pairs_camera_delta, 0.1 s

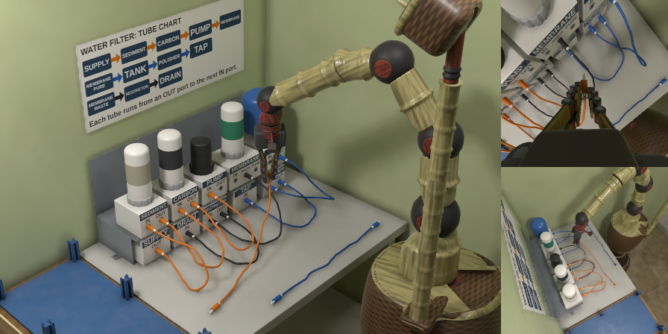R 57 22 2370, -1 77 64, 100 -6 8, 12. Camera 1418, 0 -87 -50

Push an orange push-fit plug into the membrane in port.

position x=-17 y=+11 z=+20 rotation rx=+0.0 ry=-15.8 rz=-8.6 grip=-12
